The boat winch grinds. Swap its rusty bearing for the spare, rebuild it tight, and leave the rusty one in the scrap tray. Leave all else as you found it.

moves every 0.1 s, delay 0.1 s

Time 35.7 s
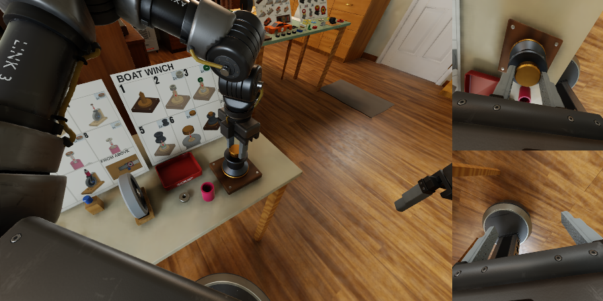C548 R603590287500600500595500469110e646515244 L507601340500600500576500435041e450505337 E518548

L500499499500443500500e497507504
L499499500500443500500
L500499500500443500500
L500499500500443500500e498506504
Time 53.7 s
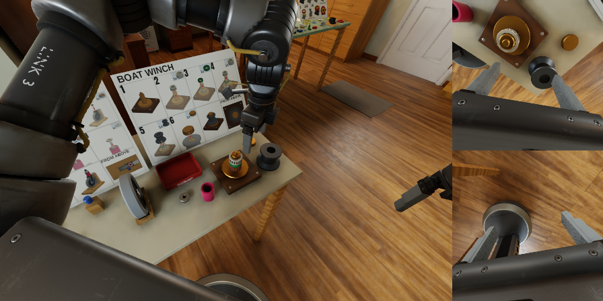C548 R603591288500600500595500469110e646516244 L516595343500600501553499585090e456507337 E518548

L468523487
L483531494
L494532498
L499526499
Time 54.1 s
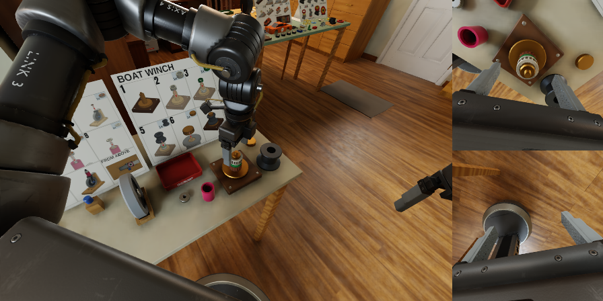C548 R603591287500600500595500469110e646516244 L507606340500600500553500585090e450513341 E518548

L501515499
hold
L500501500
hold
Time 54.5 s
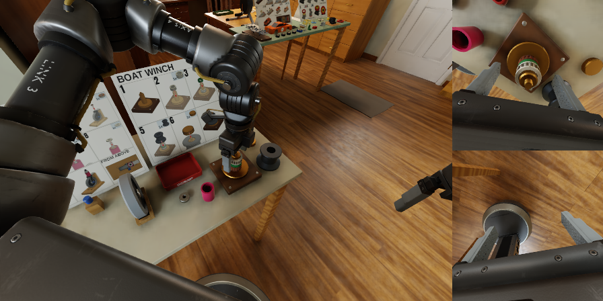C548 R603591288500600500595500469110e646516244 L507610340500600500553500585090e451516342 E518548

hold
L500500500500500500460
L500500500500500500460
L500500500500500500460
L500500500500500500460
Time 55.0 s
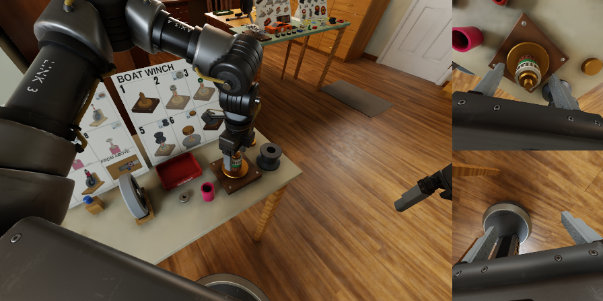C548 R603591288500600500595500469110e646516244 L507610340500600500553500585063e451516342 E518548

L500500500500500500460
L500500500500500500460
L500500500500500500490
L499500500500500500490
L500496500500500500490
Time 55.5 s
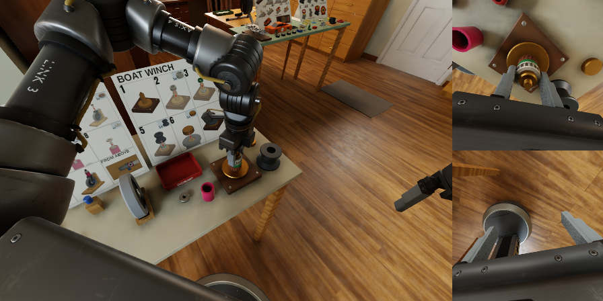C548 R603591288500600500595500469110e646516244 L507610340500600500553500585040e451516342 E518548

L500490500
L500480500e497484493
L500470499e495478490
L495466504e490477489
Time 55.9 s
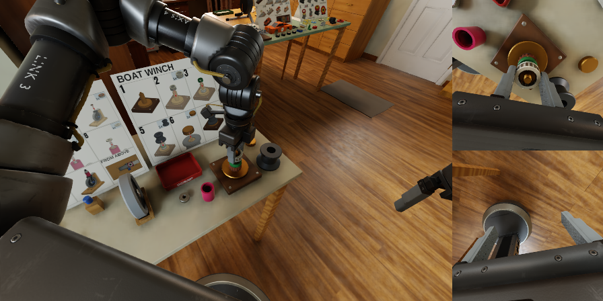C548 R603591287500600500595500469110e646515244 L507603340500600500553500585040e449511340 E518548

L486469511
L474478521
L464490530
L459502534
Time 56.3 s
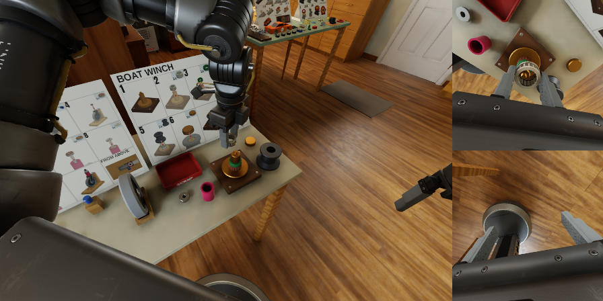C548 R603590288500600500595500469110e646515244 L498594347500600500553500585040e440506338 E518548

L458513534
L466526528e476516507
L477540519e487523510
L488549510e496529513
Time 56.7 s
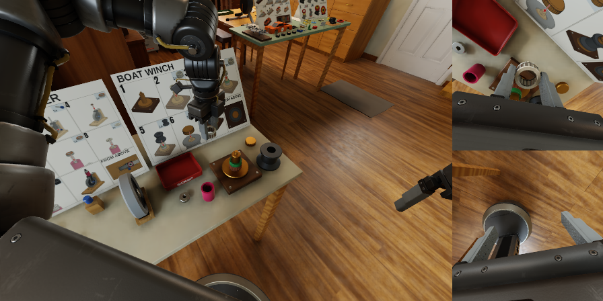C548 R603590288500600500595500469110e646515244 L485603358500600500553500585040e430512341 E518548

L495552504e501533514
L499546501e504530512
L500537500e504524509
L500525499e503515505
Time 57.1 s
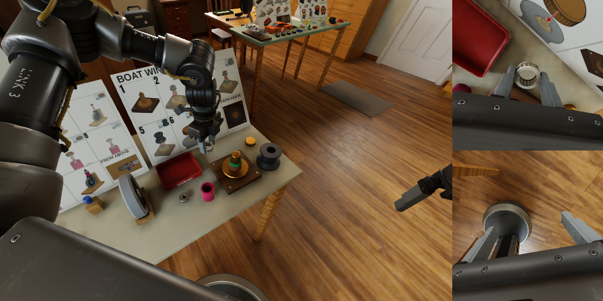C548 R603591287500600500595500469110e646515244 L484622359500600500553500585040e431524346 E518548

L500517499e502510503
L501509499e501506502
hold
hold
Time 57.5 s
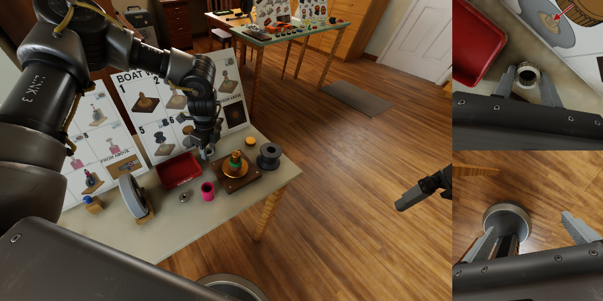C548 R603591288500600500595500469110e646516244 L484627359500600500553500585040e431527347 E518548

hold
hold
L499500500500500500518
hold
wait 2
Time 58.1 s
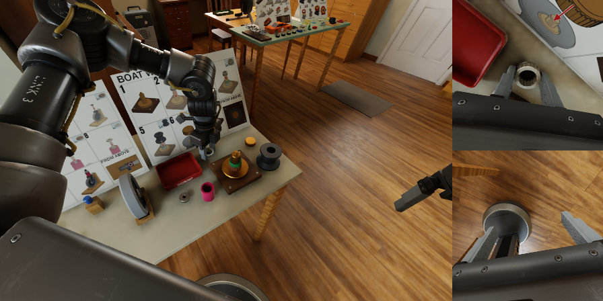C548 R603591287500600500595500469110e646516244 L483627359500600500553500585054e431527347 E518548

hold
hold
L500494500
L500484500
L501469500
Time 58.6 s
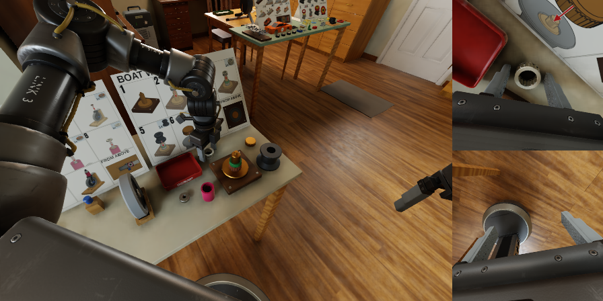C548 R603591287500600500595500469110e646516244 L483625359500600500553500585058e431526346 E518548

L501455500
L503445498
L508443493e501463484
L518452485e511467485
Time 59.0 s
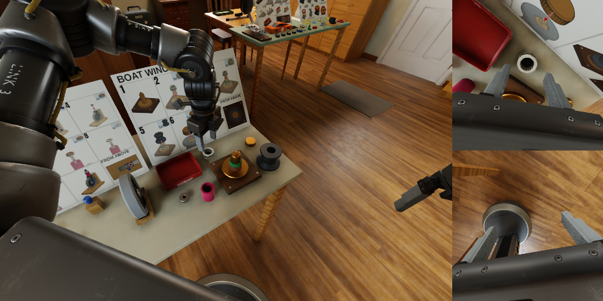C548 R603591287500600500595500469110e646516244 L484607359500600500553500585058e429514341 E518548

L530467474e523475489
L540482467
L545492463
L540507467
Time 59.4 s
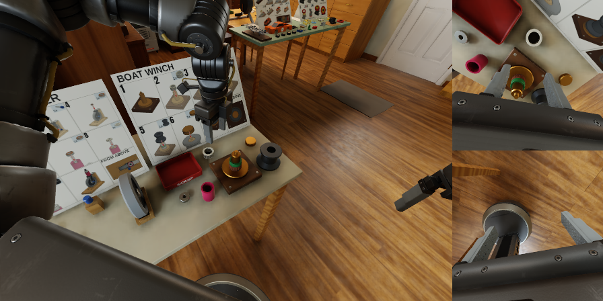C548 R603590288500600500595500469110e646515244 L497595349500600500553500585058e440506338 E518548

L529522475
L516533487
L506539495
L501534499
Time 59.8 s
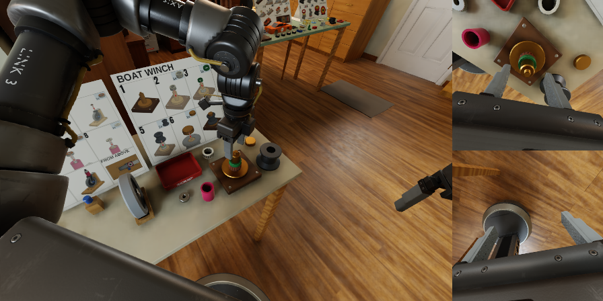C548 R603590288500600500595500469110e645515244 L507604340500600500553500585058e450513341 E518548

L500526499e505515506
L500515499
hold
hold
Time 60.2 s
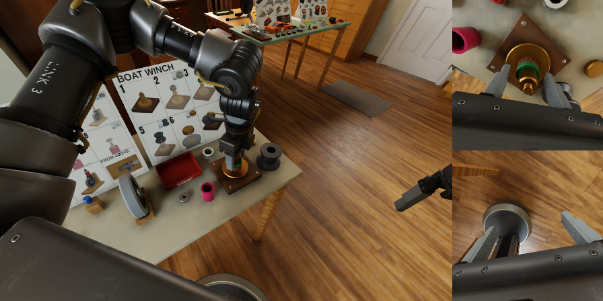C548 R603590288500600500595500469110e646515244 L507613340500600500553500585058e451518343 E518548

hold
L500500501500500500460
L500500500500500500460
L500500500500500500460
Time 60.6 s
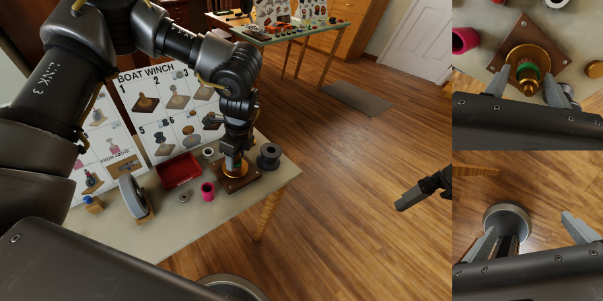C548 R603590287500600500595500469110e646515244 L507613340500600500553500585045e451518343 E518548

L500500500500500500461
L500498500
L500490500
L500479500
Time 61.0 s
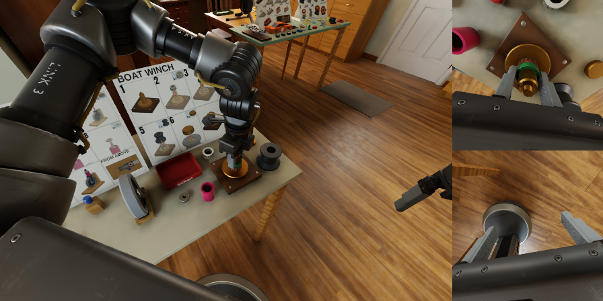C548 R603590287500600500595500469110e646515244 L507613340500600500553500585038e451517343 E518548

L500466500
L499459502
L497461512
L495470525
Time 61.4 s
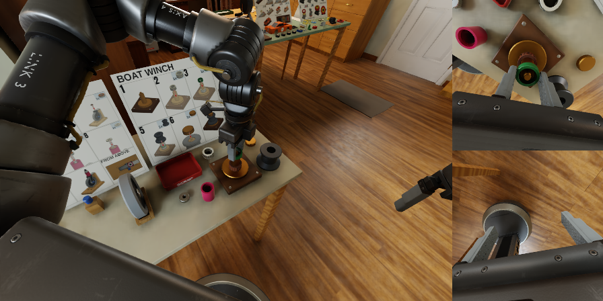C548 R603590288500600500595500469110e646515244 L507600341500600500553500585038e448508339 E518548

L492484540e494491496
L490496550
L489508554
L490518551
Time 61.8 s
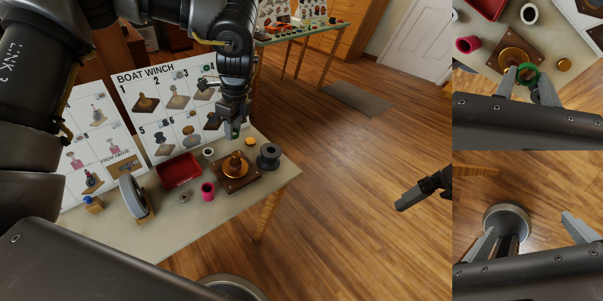C548 R603591288500600500595500469110e646516244 L504594357500600499553501585038e447508339 E518548

L492533539
L495545524
L498553511
L499554504e504532511
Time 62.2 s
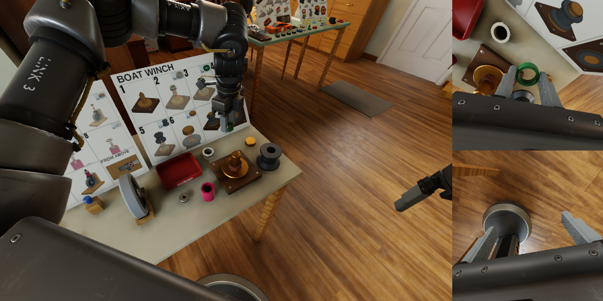C548 R603591287500600500595500469110e646516244 L501608370500600499553501585038e449519344 E518548

L500545500
L500533499
L501521499
L500514500
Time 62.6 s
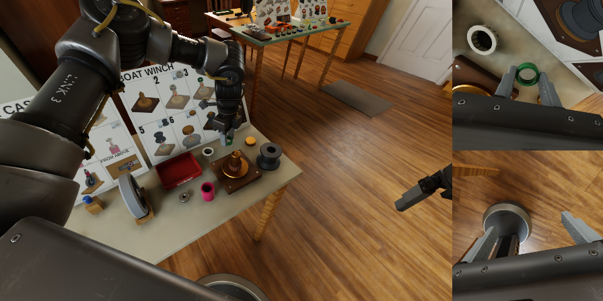C548 R603590287500600500595500469110e646515244 L501624371500600500553500585038e451528346 E518548

L500507500
hold
hold
L500500499500500500520
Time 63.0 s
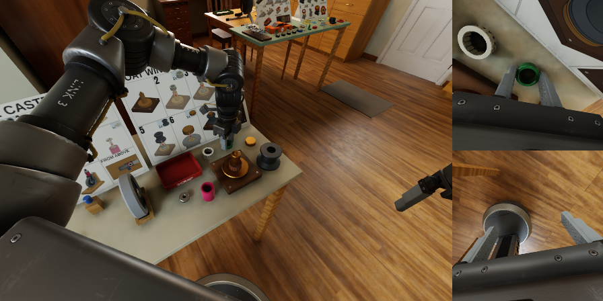C548 R603590288500600500595500469110e646515244 L501626371500600500553500585038e451529347 E518548

hold
hold
hold
L500494500
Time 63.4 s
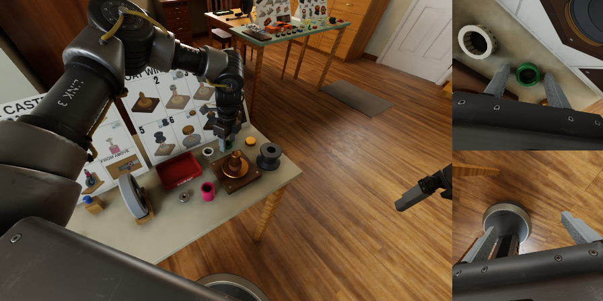C548 R603590287500600500595500469110e646515244 L501626371500600500553500585058e451529347 E518548

L500485500
L500471500
L500457500
L501448498
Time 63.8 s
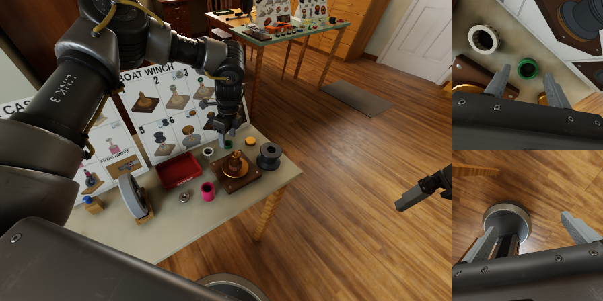C548 R603590287500600500595500469110e646515244 L501616371500600500553500585058e450523345 E518548

L501445493e496463486
L503452481e495465485
L506463466
L509478454
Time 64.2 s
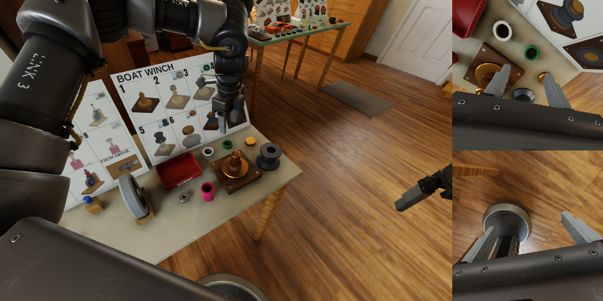C548 R603590287500600500595500469110e646515244 L502597364500600500553500585058e447510340 E518548

L510490447
L510502448
L509513454
L506525468e509511505
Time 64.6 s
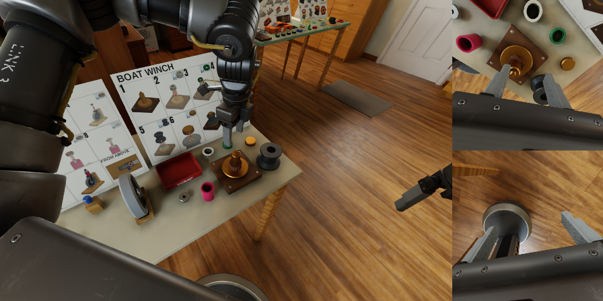C548 R603590288500600500595500469110e646515244 L506597345500600501553499585058e448508339 E518548

L503536484e509519509
L501541495e508525511
L500540499e507527511
L500533500e505522509
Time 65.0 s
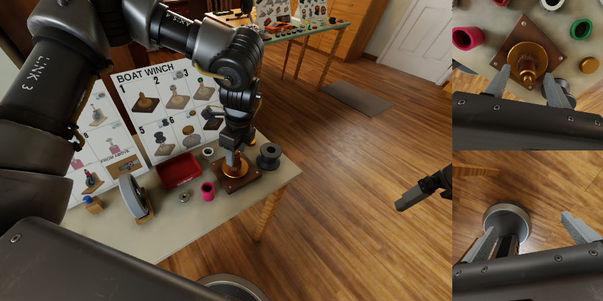C548 R603590287500600500595500469110e646515244 L507611340500600500553500585058e451516342 E518548

L500524500
L500514500
hold
hold
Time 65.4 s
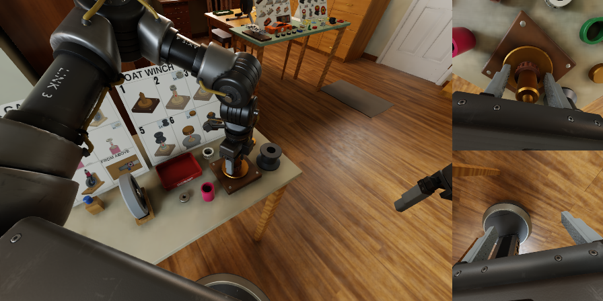C548 R603591287500600500595500469110e646516244 L507619340500600500553500585058e452521344 E518548

hold
L500500499500500500460
L500500499500500500460
L500500500500500500460
L500499500500500500460
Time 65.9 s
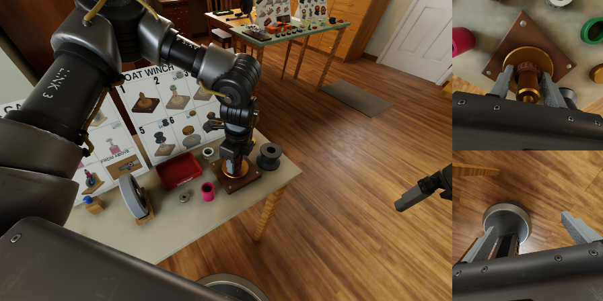C548 R603591287500600500595500469110e646516244 L507619340500600500553500585040e452521344 E518548

L499500500500500500490
L500500500500500500490
L500499500500500500490
L500492500
L500484500
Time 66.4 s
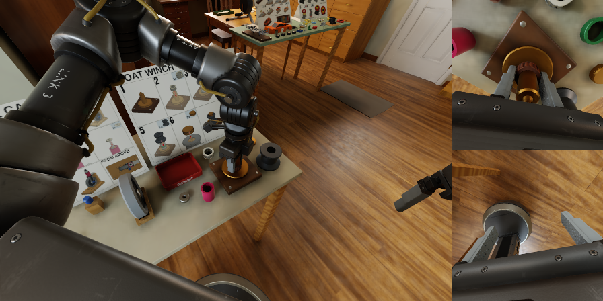C548 R603591287500600500595500469110e646516244 L507618340500600500553500585040e452521344 E518548

L500474500
L500466499
L500460500
L498460500e491472487
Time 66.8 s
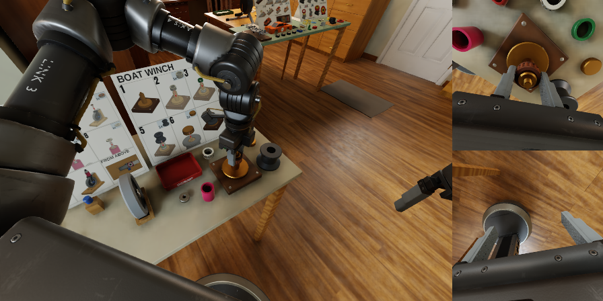C548 R603591288500600500595500469110e646516244 L507606340500600500553500585040e450513341 E518548

L488464500
L474472500
L459483500
L449493500
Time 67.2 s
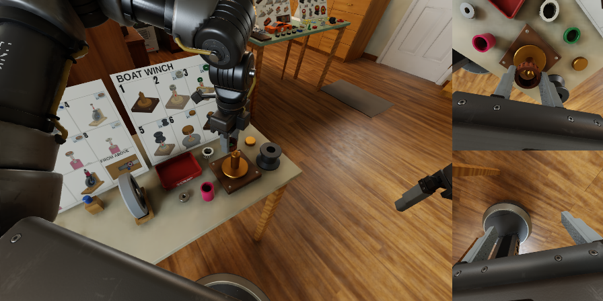C548 R603590288500600500595500469110e645515244 L498594340500600500553500585040e439505338 E518548

L444499500e446499495
L443500500e445501493
L444502499e446504491
L445506499e447509490
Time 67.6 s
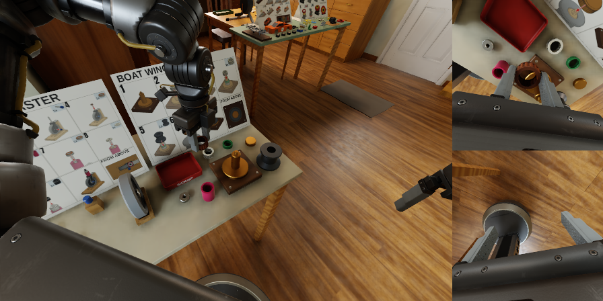C548 R603590288500600500595500469110e646515244 L476594340500600500553500585040e417506335 E518548

L451519500e455517494
L461532500e467524500
L475541500e482527507
L489541500
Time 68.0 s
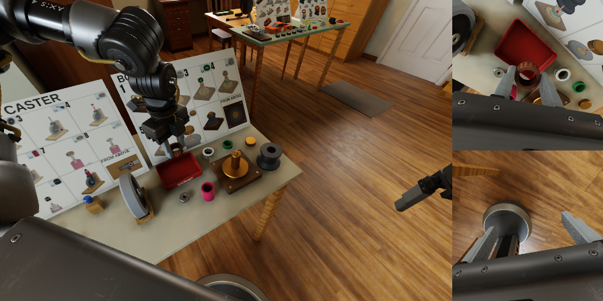C548 R603590288500600500595500469110e646515244 L461605340500600500553500585040e404515335 E518548

L497531500
L500520499
L500509500
hold
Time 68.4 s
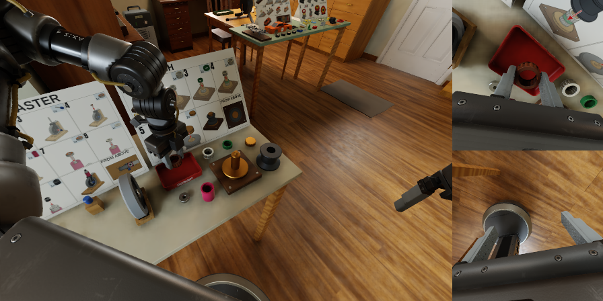C548 R603591287500600500595500469110e646516244 L460615340500600500553500585040e404521338 E518548

hold
hold
L502508499
L503518499
L503523499
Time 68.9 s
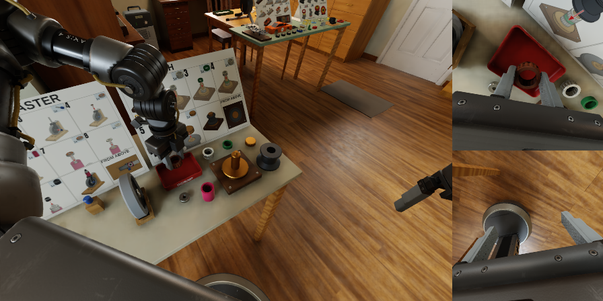C548 R603591288500600500595500469110e646516245 L460617340500600500553500585040e405523339 E518548

L502522499
L501517499
L500512499
hold
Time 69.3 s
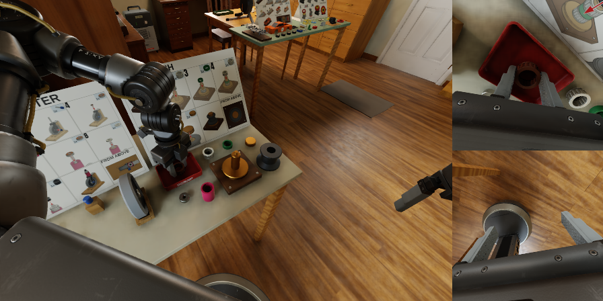C548 R603591287500600500595500469110e646516244 L461625340500600500553500585040e407528341 E518548

L500502500
hold
hold
L500500500500500500513
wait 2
